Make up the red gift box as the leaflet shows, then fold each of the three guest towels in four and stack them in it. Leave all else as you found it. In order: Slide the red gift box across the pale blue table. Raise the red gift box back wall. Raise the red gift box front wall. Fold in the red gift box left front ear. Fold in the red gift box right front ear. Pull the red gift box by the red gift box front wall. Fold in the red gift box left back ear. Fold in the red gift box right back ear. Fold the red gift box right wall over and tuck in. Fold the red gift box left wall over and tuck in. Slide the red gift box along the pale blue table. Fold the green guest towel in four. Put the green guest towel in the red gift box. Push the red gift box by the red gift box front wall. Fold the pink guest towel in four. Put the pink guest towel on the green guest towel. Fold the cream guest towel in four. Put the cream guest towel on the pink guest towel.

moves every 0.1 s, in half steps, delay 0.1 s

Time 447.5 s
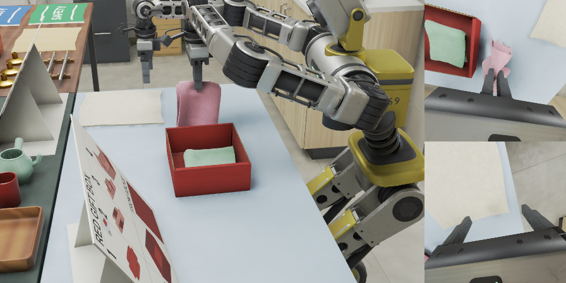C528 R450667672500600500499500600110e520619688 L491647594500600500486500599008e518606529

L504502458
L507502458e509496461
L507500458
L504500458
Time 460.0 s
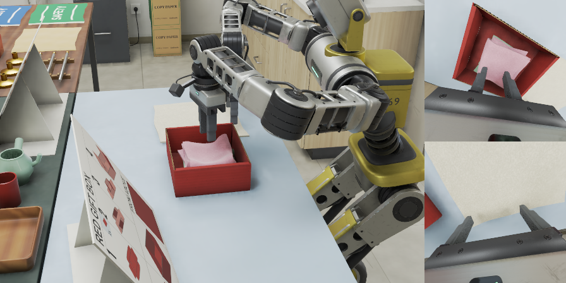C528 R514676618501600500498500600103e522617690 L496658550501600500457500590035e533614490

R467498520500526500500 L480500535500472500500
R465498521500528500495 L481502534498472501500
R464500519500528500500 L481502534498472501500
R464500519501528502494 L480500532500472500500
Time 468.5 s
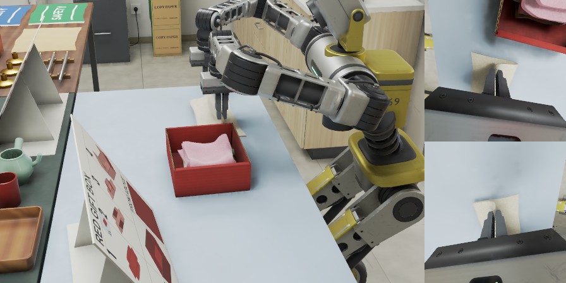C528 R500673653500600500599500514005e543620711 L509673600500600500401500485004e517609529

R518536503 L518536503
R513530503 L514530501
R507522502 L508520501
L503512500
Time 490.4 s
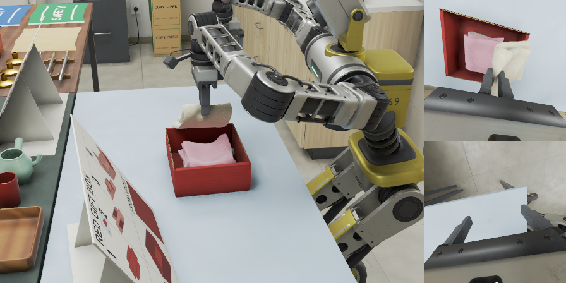C528 R510660690500600500599500515108e569630722 L495650561500600499485501599013e527611499

L504516471e517504473
L504518473
L504520473
L504522473
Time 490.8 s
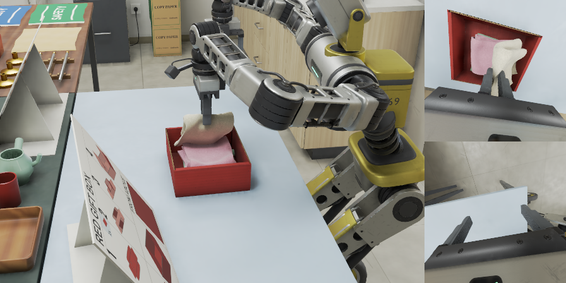C528 R510660690500600500599500515108e569630722 L496654555500600499485501599013e530613494

L505522475
L504522476
L502524477503500500500
L503526479
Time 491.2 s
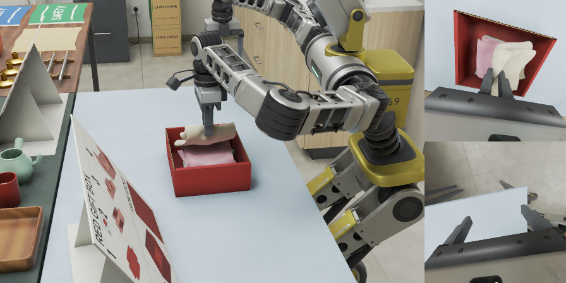C528 R510660690500600500599500515108e569630722 L497659550500600500485500599013e533617489

L505526481503500500500
L503526482504500502500
L502526480506500501500
L502526483506500501500
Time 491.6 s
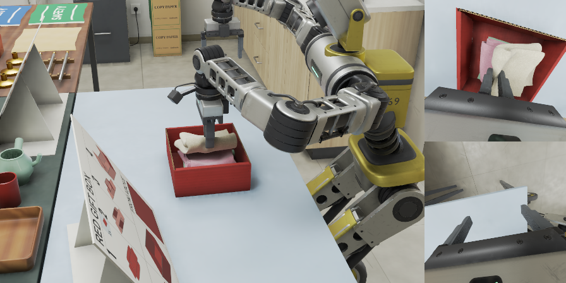C528 R510660690500600500599500515108e569630722 L498664546499600503485497599013e537621484

L501522489
L502516490503500500500
L501508494
hold
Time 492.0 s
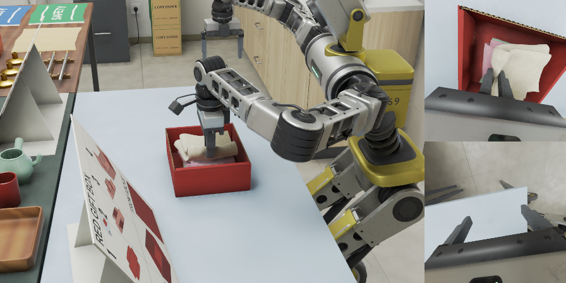C528 R510660690500600500599500515108e569630722 L498668544499600506485494599013e539623481

L500500500
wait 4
L500502497
L502506496500500500518
L502504493
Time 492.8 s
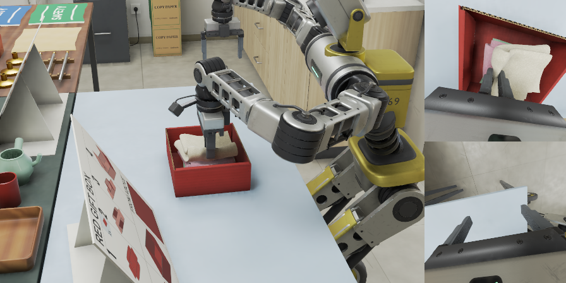C528 R510660690500600500599500515108e569630722 L498669543499600506485494599031e539623481

L500498490500500500518
L501492489
L502486490
L501474494497500500500
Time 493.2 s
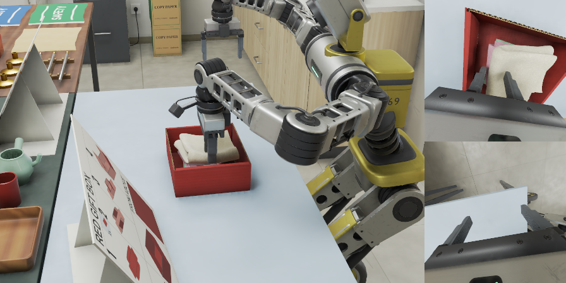C528 R510660690500600500599500515108e569630722 L499667541499600506485494599040e541623480

L500464497
L503454500494500499500
L504446502492500499500e492468515
L507448502492500499500e493466516
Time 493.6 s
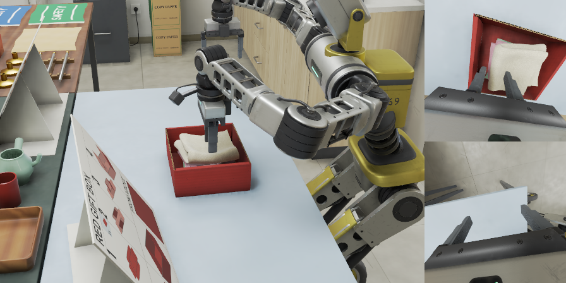C528 R510660690500600500599500515108e569630722 L499657541499600502485498599040e540618482

L508458501494500499500
L506476501
L501492502499500498500
hold
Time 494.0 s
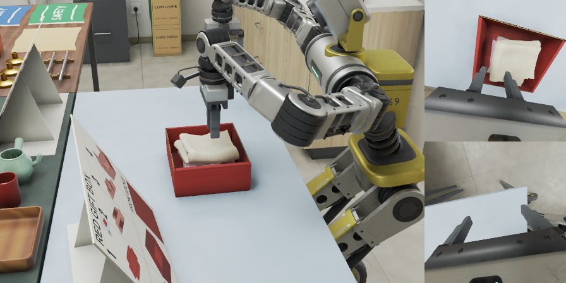C528 R510660690500600500599500515108e569630722 L500652541500600499485501599040e539615484

hold
hold
L504502483500496500506
L510502465500492500518
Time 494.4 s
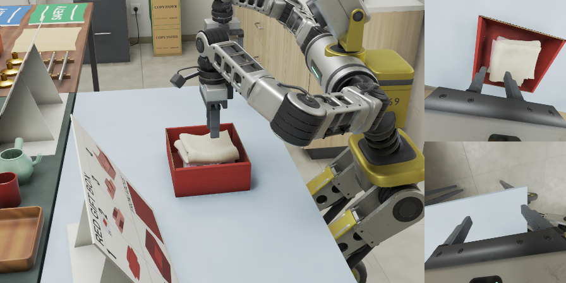C528 R510660690500600500599500515108e569630722 L501652539500600499483501599057e540615483

L518502446500488500500
L522502432500486500512
L524504426500484500500
L526504424500484500511
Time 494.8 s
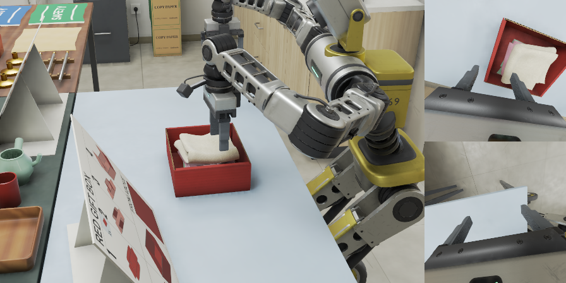C528 R510660690500600500599500515108e569630722 L505653524500600499472501596080e550619475

L525504427500482500500
L525504427500482500509
L528506427500482500500
L532508429500482500504
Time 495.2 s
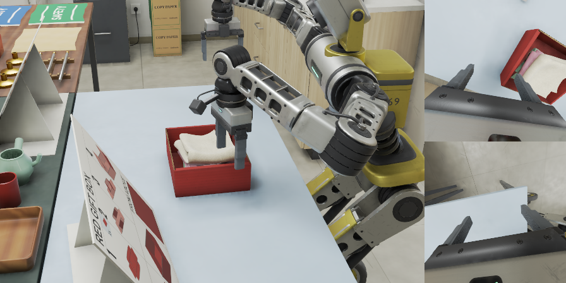C528 R510660690500600500599500515108e569630722 L510653510499600500461500592089e563624468

L538510433499482498500
L540512436499482498503
L541514437500482500500
L543516436500480500504
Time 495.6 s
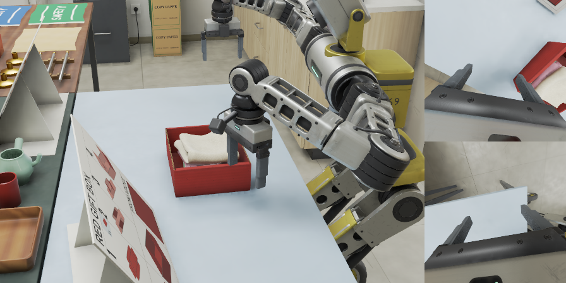C528 R510660690500600500599500515108e569630722 L519656496500600500449500586096e577629464

L543516436500480500500
L543514436500480500504
L543514436499480498500
L543516436499482498503
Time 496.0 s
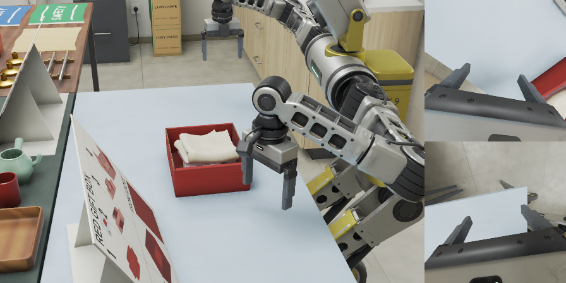C528 R510660690500600500599500515108e569630722 L530660480500600500435500576108e592634463

L541516437498482501500e553524508
Re504498499 L541514440498482501500
L533510449500484500500
L525508464500488500500
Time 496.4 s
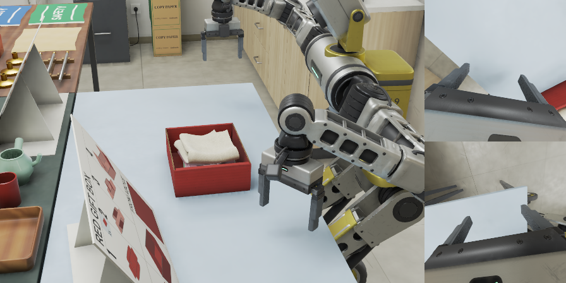C528 R510660690500600500599500515108e570630722 L537662469499600500427500568108e603638465

L513506481
hold
hold
hold
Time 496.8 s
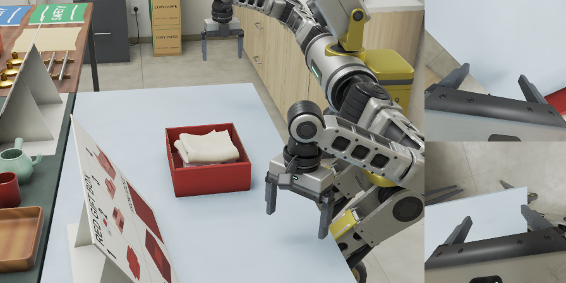C528 R510660690500600500599500515108e570630722 L539663466499600500425500566108e605638465

hold
hold
hold
hold
